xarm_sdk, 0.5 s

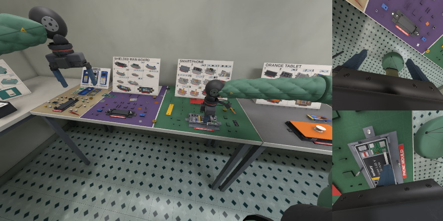R 583 -330 34, 0 0 -100, -94 34 0, 0. L 670 284 279, 0 0 -100, 0 -100 0, 110. Base. Camera 146 -16 487, 78 -14 -62, -17 -98 0
right.set_servo_cartesian([582.6, -330.3, 33.8, -180.0, -0.3, -109.8])
right.set_gripper_position(0)
left.set_servo_cartesian([669.8, 283.9, 278.5, -179.9, 0.2, 0.0])
left.set_gripper_position(850)
base.move(0.0, 0.0, 0.0)

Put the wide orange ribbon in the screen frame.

right.set_servo_cartesian([590.9, -350.3, 49.1, -180.1, 0.0, -116.1])
right.set_gripper_position(162)
left.set_servo_cartesian([669.6, 284.3, 278.5, -179.9, 0.1, 0.0])
